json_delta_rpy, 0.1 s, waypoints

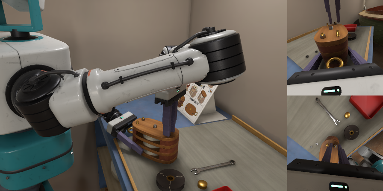R 447 -157 138, 0 0 -100, -96 -30 0, 23. L 438 -60 34, 25 -92 -31, -97 -26 0, 98. Base. Camera -59 -652 552, 58 72 -38, 79 -62 1

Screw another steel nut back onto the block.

{"right": {"position": {"x": 32.1, "y": 27.9, "z": 18.3}, "rotation": {"roll": -0.1, "pitch": 0.1, "yaw": 23.7}}, "left": {"position": {"x": 0.6, "y": 0.7, "z": 0.9}, "rotation": {"roll": 0.3, "pitch": 0.1, "yaw": 0.2}, "grip": 0.69}, "base": {"forward": -0.1, "left": 0.1, "turn_left": 0.0}}
